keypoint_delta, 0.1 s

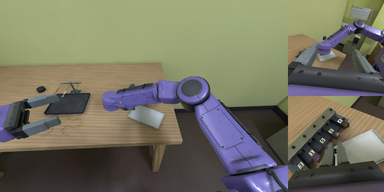R -35 529 482, 51 65 56, 74 -1 -67, 12. L -272 287 234, 87 7 48, 49 -3 -87, 94. Camera 597, 0 70 71, 100 0 0

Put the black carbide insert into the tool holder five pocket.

R499501524508499492491500509 L500500500
